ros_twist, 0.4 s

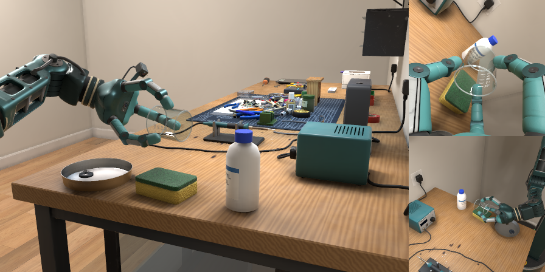R 235 415 118, 96 -11 -25, -2 -94 33, 53, tips 0 -35 152, 31 18 152, -30 17 152. Camera 574 -190 270, -38 89 -25, 92 39 0

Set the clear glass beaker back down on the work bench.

twist: {linear: {x: 0.190, y: 0.084, z: 0.037}, angular: {x: 0.28, y: 0.62, z: -0.19}}
gripper: {position: 0.038}
thumb: {thumb_x: 0.000, thumb_y: 0.000, thumb_z: 0.000}
index: {index_x: 0.000, index_y: 0.000, index_z: 0.000}
middle: {middle_x: 0.000, middle_y: 0.000, middle_z: 0.000}
